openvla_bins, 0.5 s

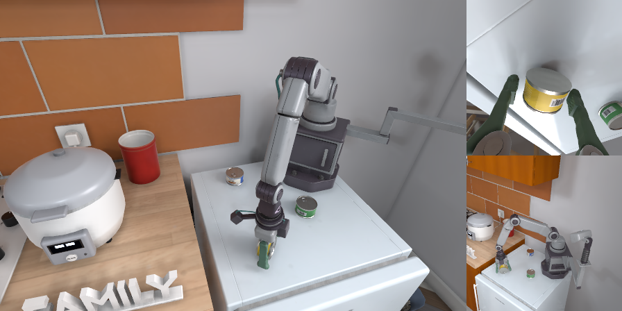R 98 244 699, 9 78 62, 44 -59 67, 86. Camera 627, 2 -83 -56

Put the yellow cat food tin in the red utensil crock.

128 130 128 146 88 180 220
